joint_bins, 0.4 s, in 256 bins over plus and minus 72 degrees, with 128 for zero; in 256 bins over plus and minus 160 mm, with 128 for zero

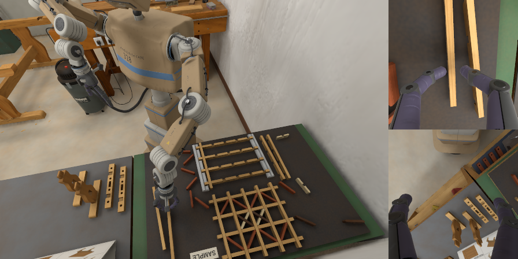R joints 132 -7 -110 90 -65 41 98, 345 -24 338, 0 0 -100, 0 100 0, 126, tips 0 -74 146, 0 74 147. L joints 81 41 -111 54 -50 2 -117, 521 461 66, 26 6 -96, 69 -71 14, 21, tips 0 19 146, 0 -19 147. Torso joints 580. Base. Camera 609 697 881, -50 -36 -79, -54 84 -4

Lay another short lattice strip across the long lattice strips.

128 128 128 128 128 128 128 255 128 128 128 128 128 128 122 124 127 119 134 131 126 18 128 122 128 128 134 128 128 128 128 128
